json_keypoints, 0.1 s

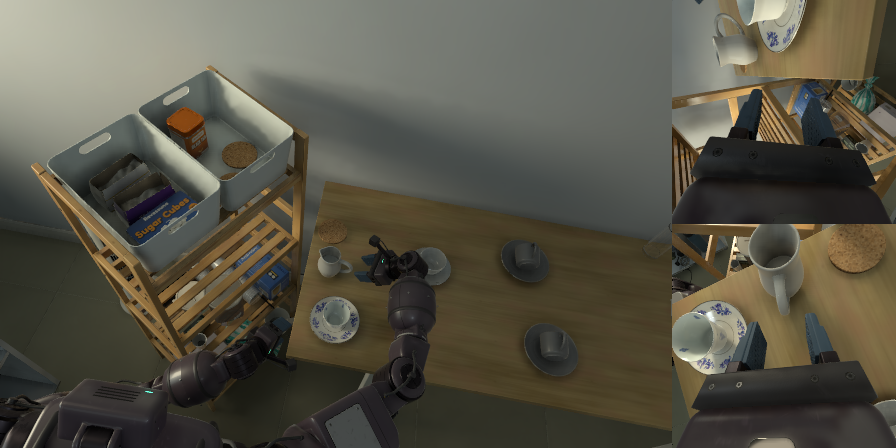R 709 -380 148, 18 72 -67, 97 -24 0, 50. L 476 -174 123, 75 -39 -53, -47 26 -85, 50. Camera 0 -292 1402, 56 1 -83, 16 -98 9
{"right": {"points": [687.7, -466.6, 228.0, 675.0, -371.8, 147.6, 742.8, -388.5, 147.4]}, "left": {"points": [386.0, -126.9, 187.5, 459.6, -164.7, 93.7, 492.5, -182.8, 153.2]}}

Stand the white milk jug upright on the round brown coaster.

{"right": {"points": [694.0, -444.4, 211.1, 681.3, -349.7, 130.6, 749.1, -366.5, 130.5]}, "left": {"points": [386.1, -126.8, 187.5, 459.7, -164.6, 93.7, 492.5, -182.7, 153.2]}}
